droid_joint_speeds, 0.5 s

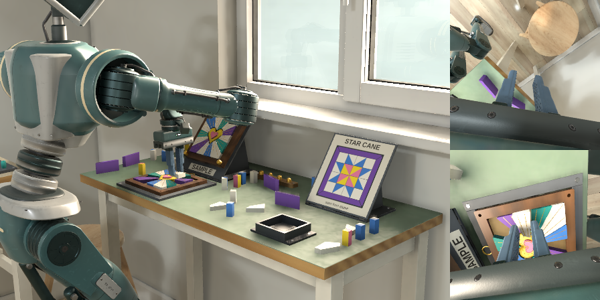R joints 77 24 -92 115 -104 93 2, 342 -52 57, -1 -8 -100, -100 0 1, 20. L joints 88 99 -84 130 -87 92 -21, 290 398 155, 0 -1 -100, 80 60 -1, 28. Torso joints 352. Base. Camera -763 -1481 572, 65 72 -25, 74 -68 -2

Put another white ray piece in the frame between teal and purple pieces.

[-0.03, -0.02, -0.03, -0.02, -0.05, -0.03, 0.01, 0.85, 0.00, 0.00, 0.00, 0.00, 0.00, 0.00, 0.00, 0.75, 0.000, 0.000, 0.000, 0.000]
